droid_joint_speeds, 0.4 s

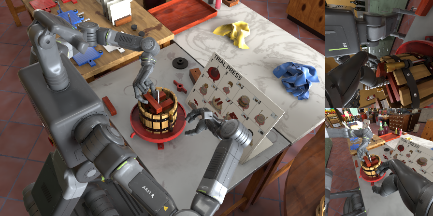R joints 37 78 -26 111 131 -75 -4, 320 -254 300, -48 48 -74, 71 71 0, 41, tips 15 19 124, 24 75 125, 7 75 125, -10 40 66, -21 39 60. L joints 66 37 -74 100 129 -80 -141, 328 20 185, -1 -75 -67, 100 0 -2, 28, tips 14 -23 125, 24 -67 126, 6 -67 126, -10 -43 56, -22 -42 51. Torso joints 340. Base. Camera -122 -719 1185, 36 51 -78, 81 -58 0

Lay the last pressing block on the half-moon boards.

[0.01, -0.01, 0.00, 0.02, -0.01, 0.01, 0.02, 0.57, 0.000, 0.000, 0.000, 0.000, 0.000, 0.000, 0.000, 0.000, 0.000, 0.000, 0.000, 0.000, 0.000, 0.000, 0.000, 0.29, 0.12, 0.03, 0.24, 0.07, 0.08, 0.51, 0.70, 0.000, -0.006, 0.000, 0.000, -0.005, 0.000, 0.000, 0.000, 0.000, 0.000, 0.003, 0.010, 0.002, 0.008, 0.008, 0.002, 0.000, 0.000, 0.000]
